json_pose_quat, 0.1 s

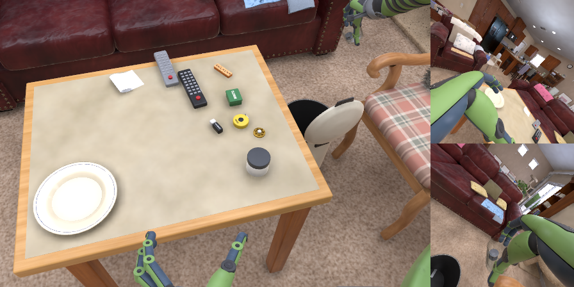R 533 -811 817, -3 -26 -97, 64 -75 18, 68, tips 16 -3 145, 23 81 144, 6 79 144. L 541 129 1032, 51 -78 -37, -84 -55 0, 118, tips 15 27 141, 23 -110 144, 6 -110 144. Camera 411 296 1564, 30 -51 -80, -86 -51 0
{"right": {"position": [0.533, -0.811, 0.817], "rotation": [0.118, 0.934, 0.333, -0.059], "gripper": 0.068, "thumb": [0.016, -0.003, 0.145], "index": [0.023, 0.081, 0.144], "middle": [0.006, 0.079, 0.144]}, "left": {"position": [0.541, 0.129, 1.032], "rotation": [0.266, 0.728, -0.396, 0.493], "gripper": 0.118, "thumb": [0.015, 0.027, 0.141], "index": [0.023, -0.110, 0.144], "middle": [0.006, -0.110, 0.144]}}

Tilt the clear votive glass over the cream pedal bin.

{"right": {"position": [0.531, -0.819, 0.782], "rotation": [0.134, 0.907, 0.364, -0.165], "gripper": 0.052, "thumb": [0.016, 0.010, 0.147], "index": [0.022, 0.068, 0.142], "middle": [0.006, 0.073, 0.143]}, "left": {"rotation": [0.267, 0.727, -0.396, 0.493]}}
